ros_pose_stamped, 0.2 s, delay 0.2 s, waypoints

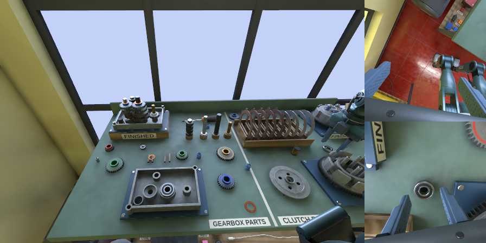R 314 -748 36, 1 1 -100, -100 5 -1, 49. L 320 368 270, -1 0 -100, 0 -100 0, 110. Base. Head -20 38. Camera 111 -30 491, 74 -27 -61, -34 -94 0
right_pose: {position: {x: 0.3135, y: -0.7476, z: 0.0362}, orientation: {x: -0.690, y: 0.723, z: 0.000, w: 0.007}}
right_gripper: {position: 0.0486}
left_pose: {position: {x: 0.3196, y: 0.3678, z: 0.2701}, orientation: {x: 1.000, y: 0.000, z: -0.003, w: 0.001}}
left_gripper: {position: 0.1100}
base: {forward: 0.0000, left: 0.0000, turn_left: 0.000}
head: {pan: -0.350, tilt: 0.659}

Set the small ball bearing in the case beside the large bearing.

right_pose: {position: {x: 0.3147, y: -0.7502, z: 0.0182}, orientation: {x: -0.691, y: 0.723, z: -0.001, w: 0.007}}
left_pose: {position: {x: 0.3190, y: 0.3671, z: 0.2708}, orientation: {x: 1.000, y: 0.000, z: 0.000, w: 0.000}}
base: {forward: 0.0004, left: 0.0002, turn_left: 0.000}
